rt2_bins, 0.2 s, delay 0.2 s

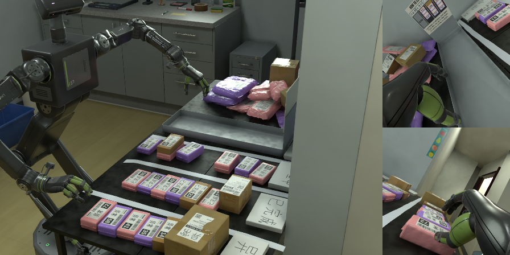R 413 -402 89, 75 21 -63, 64 1 77, 46, tips 15 16 125, 23 77 126, 7 77 126, -10 40 66, -21 39 59. L 442 447 177, 7 1 -100, -99 -8 -8, 85, tips 15 3 124, 24 -96 125, 6 -97 125, -10 -40 66, -22 -39 59. Base. Camera 1420 -1477 1073, -41 79 -45, 89 46 -2

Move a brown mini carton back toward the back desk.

0 131 128 136 123 146 125 33 128 128 128 128 128 128 128 129 128 128 128 128 128 128 128 131 90 120 128 128 127 31 128 128 128 128 128 128 128 128 128 128 128 128 128 128 128 128 128 128
